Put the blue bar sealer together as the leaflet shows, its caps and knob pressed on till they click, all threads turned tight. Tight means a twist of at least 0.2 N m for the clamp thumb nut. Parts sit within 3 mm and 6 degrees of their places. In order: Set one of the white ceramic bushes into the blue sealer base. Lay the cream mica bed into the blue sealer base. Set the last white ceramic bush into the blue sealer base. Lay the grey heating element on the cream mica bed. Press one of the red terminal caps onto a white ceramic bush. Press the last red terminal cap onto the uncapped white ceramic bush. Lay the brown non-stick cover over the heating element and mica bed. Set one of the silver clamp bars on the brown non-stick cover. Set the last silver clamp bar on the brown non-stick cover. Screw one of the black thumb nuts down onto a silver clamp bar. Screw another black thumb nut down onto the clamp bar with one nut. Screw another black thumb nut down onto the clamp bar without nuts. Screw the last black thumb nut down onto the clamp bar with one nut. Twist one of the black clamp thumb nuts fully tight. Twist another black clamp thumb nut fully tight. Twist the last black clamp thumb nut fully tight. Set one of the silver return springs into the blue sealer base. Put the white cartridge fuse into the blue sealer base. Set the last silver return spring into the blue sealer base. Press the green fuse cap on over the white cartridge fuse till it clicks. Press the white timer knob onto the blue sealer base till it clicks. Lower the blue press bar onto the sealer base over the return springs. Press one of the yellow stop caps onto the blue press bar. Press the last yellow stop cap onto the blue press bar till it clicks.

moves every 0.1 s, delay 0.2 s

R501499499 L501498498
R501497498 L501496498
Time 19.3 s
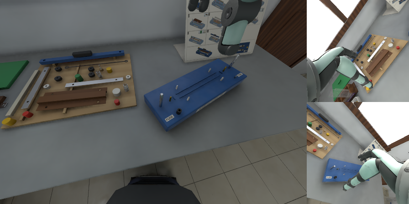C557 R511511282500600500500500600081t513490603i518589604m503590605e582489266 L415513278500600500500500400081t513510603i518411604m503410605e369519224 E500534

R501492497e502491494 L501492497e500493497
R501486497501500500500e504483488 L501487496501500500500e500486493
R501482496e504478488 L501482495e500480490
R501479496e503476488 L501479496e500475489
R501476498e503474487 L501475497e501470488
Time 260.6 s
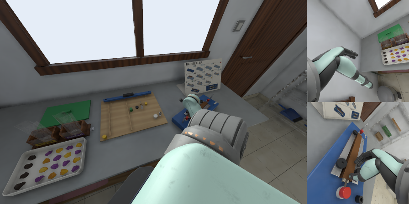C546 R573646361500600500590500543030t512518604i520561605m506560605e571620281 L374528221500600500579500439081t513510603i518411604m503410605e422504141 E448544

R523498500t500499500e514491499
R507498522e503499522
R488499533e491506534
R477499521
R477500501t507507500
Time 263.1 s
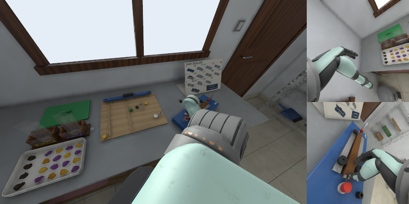C546 R573645358500600500590500543032t513518605i520560605m506566606e572620278 L374528221500600500579500439081t513510603i518411604m503410605e422504141 E448544

R507498522e503499522
R490499534e492505534
R489500526t504501500
Rt509508500
hold
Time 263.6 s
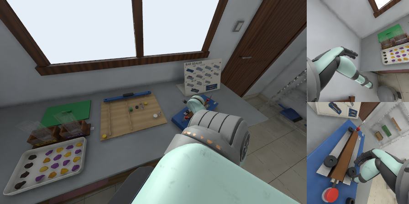C546 R578645362500600500590500543037t505511604i520560605m505560605e575617282 L374528221500600500579500439081t513510603i518411604m503410605e422504143 E448544

R501499499t502502500
R499499498t501501500
R488499495t500501500
R480499489
R493499475t499500500
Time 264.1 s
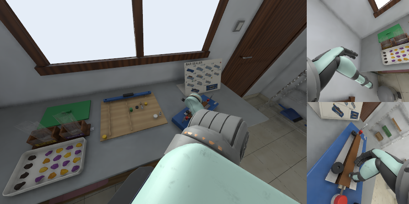C546 R577646364500600500590500543029t514518605i520560605m505560605e574618283 L374528221500600500579500439081t513510603i518411604m503410605e422504142 E448544

R512499466t499499500e513492464
R522499479e519488477
R523498500i498494499e515490500
R507498522e503499522
R488499533e490506534
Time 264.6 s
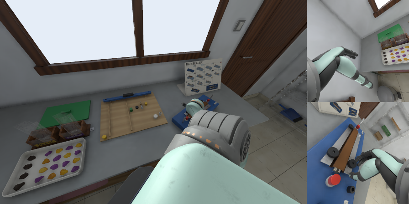C546 R577646353500600500590500543031t513518604i521563606m506561605e576617272 L374528221500600500579500439081t513510603i518411604m503410605e422504141 E448544

R478499521e484510522
R477500501t506506500e485510502
R493500477t502503500e497503478
R512499464e511493463
R523499477e517488476
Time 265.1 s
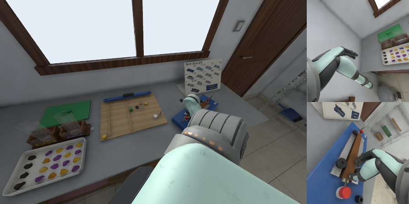C546 R573645361500600500590500543030t512518604i520560605m505560605e572619281 L374528221500600500579500439081t513510603i518411604m503410605e422504141 E448544

R523498500t500499500i498494500e514490499
R507498522e502499522
R488499533e490507534
R477499521e485510522
R477500501t506507500e485510502
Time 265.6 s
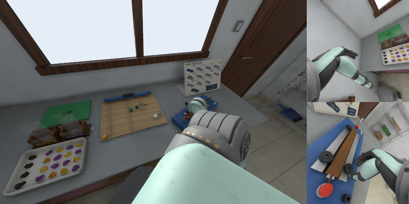C546 R579646359500600500590500543032t509516604i520561605m505560605e577616278 L374528221500600500579500439081t513510603i518411604m503410605e421504143 E448544

R493499477t502503500e497502478
R512499464e511493463
R523499477e516489475
R523499499m499494499e514491498
R507498521m500499500e503499522
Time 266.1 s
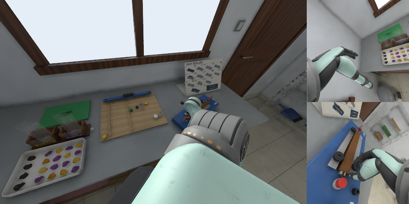C546 R575645354500600500590500543035t513518605i522566606m506565606e575618273 L374528221500600500579500439081t513510603i518411604m503410605e422504141 E448544

R489499532e491506533
R477499522t504502500e484510523
R476499502t509507500e484510503
R493500478t503503500e497503478
R511499465500499500500t501501500e512492463
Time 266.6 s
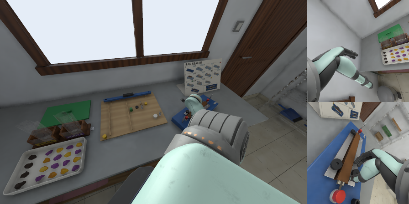C546 R575645363500600500590500543032t511516605i520560606m506560605e574618283 L374528221500600500579500439081t513510603i518411604m503410605e422504142 E448544

R515499478500492501500m498494499e524483473
R512499497500486500500m498492498e529478490
R504498508500482500500i498495499m499498500
R497499511500480500500i500498499
R497500508500475501500
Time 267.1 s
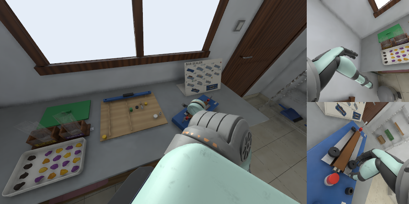C546 R577646355500600500584499554030t513518605i520562606m505561605e581613272 L374528221500600500579500439081t513510603i518411604m503410605e422504142 E448544

R499500504500469501500i501500500
R500499500500466500500
R500498499500468501500
R499498500500480501500i501502501
Ri501503501
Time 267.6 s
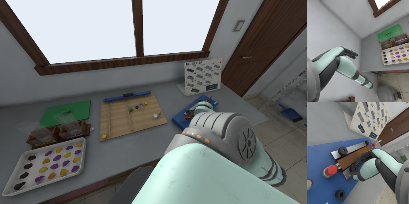C546 R576646358501600500547500588028t513518605i519559605m505560606e596597269 L374528221500600500579500439081t513510603i518411604m503410605e422504142 E448544

hold
hold
hold
Ri500502500
hold
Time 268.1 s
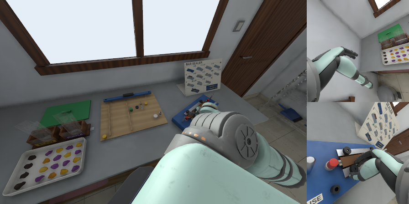C546 R576646358500600500530500595029t513519605i520560605m505560606e600591269 L374528221500600500579500439081t513510603i518411604m503410605e422504142 E448544

hold
hold
hold
hold
R500500500
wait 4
Ri500500501
hold
hold
Rt499499500
hold
hold
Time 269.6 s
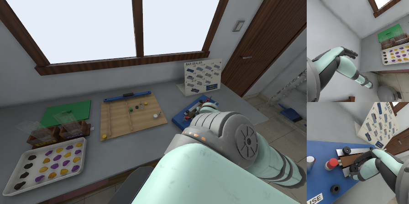C546 R576645358500600500530500595030t513518605i520561606m505560606e600591269 L374528221500600500579500439081t513510603i518411604m503410605e422504142 E448544

R500501500t500505500i500493500m501495500
Ri500492499
R500502500t500505500i500492499m500494500
Rt500505500i500491499m500494500
Rt500505499i499496499m500497499
Rt501515496i499492498m500494497
Rt502524491i498488495m499490494
Rt503526490i498486495m499488494
Rt503526490i498486495m499487495
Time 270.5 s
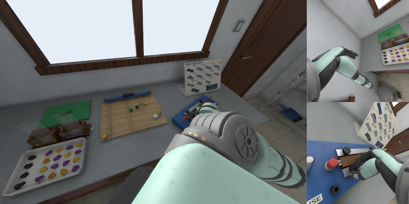C546 R576646358500600500531500595019t513523605i521555605m505555605e600591269 L374528221500600500579500439081t513510603i518411604m503410605e422504142 E448544

hold
R500501500500506500500
R500501501500517500500i497486496e490517504
R500501501499523500500
R500501500499523500500
R501501500500520500500
